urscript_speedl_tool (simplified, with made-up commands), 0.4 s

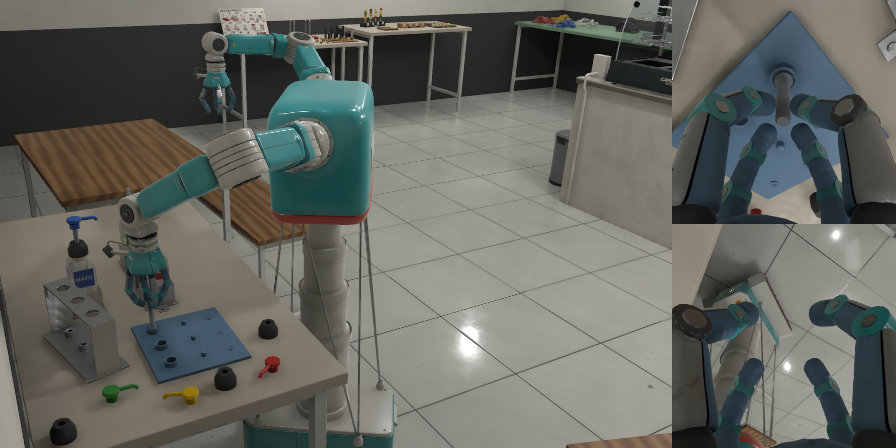R -378 528 2191, 1 100 0, 96 -1 28, 49, tips 0 -31 123, 31 0 123, 0 31 123, -31 0 123. L -391 735 1285, 0 100 -1, -52 1 85, 18, tips 0 15 123, 17 0 123, 0 -17 123, -17 0 123. Base. Camera 825, 1 39 92, 100 -2 0

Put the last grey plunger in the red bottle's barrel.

right: speedl(in_tool([0.000, 0.000, 0.000, 0.00, 0.00, 0.00]), a=5)
right: rq_move(156)
right: set_thumb([0.000, 0.000, 0.000])
right: set_index([0.000, 0.000, 0.000])
right: set_middle([0.000, 0.000, 0.000])
right: set_ring([0.000, 0.000, 0.000])
left: speedl(in_tool([-0.001, 0.000, 0.014, 0.00, 0.00, 0.00]), a=5)
left: rq_move(246)
left: set_thumb([0.000, -0.014, 0.000])
left: set_index([-0.007, 0.000, 0.000])
left: set_middle([0.000, 0.014, 0.001])
left: set_ring([0.012, 0.000, 0.001])
set_base([0.000, 0.000, 0.000])
